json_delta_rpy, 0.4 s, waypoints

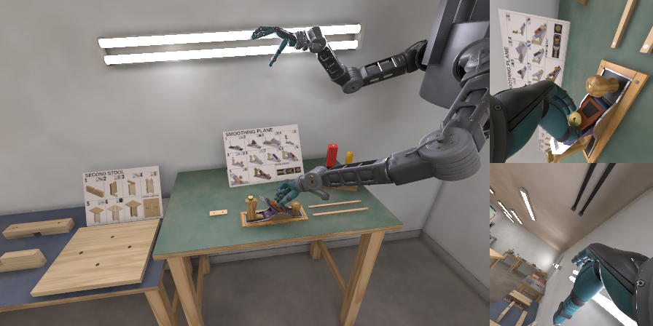R 720 127 651, 75 35 -57, 52 24 82, 96, tips 15 -12 123, 21 106 124, 4 106 125, -13 107 122. L 613 323 80, 63 29 -72, -30 95 13, 33, tips 15 -23 124, 24 -71 126, 6 -71 125, -10 -40 66. Base. Camera 500 1078 680, 28 -83 -47, -95 -29 -5

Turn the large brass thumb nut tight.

{"right": {"position": {"x": -0.3, "y": -0.1, "z": -0.4}, "thumb": {"thumb_x": -0.1, "thumb_y": 0.1, "thumb_z": 0.0}, "index": {"index_x": 0.0, "index_y": -0.1, "index_z": 0.0}, "middle": {"middle_x": 0.0, "middle_y": -0.1, "middle_z": 0.0}, "ring": {"ring_x": 0.0, "ring_y": -0.1, "ring_z": 0.0}}, "left": {"position": {"x": 0.7, "y": -2.6, "z": 0.7}, "rotation": {"roll": -18.6, "pitch": -5.5, "yaw": 19.7}, "thumb": {"thumb_x": 0.2, "thumb_y": -0.1, "thumb_z": 0.0}, "middle": {"middle_x": 0.0, "middle_y": -0.4, "middle_z": 0.0}, "ring": {"ring_x": 0.0, "ring_y": 0.0, "ring_z": 0.1}}}
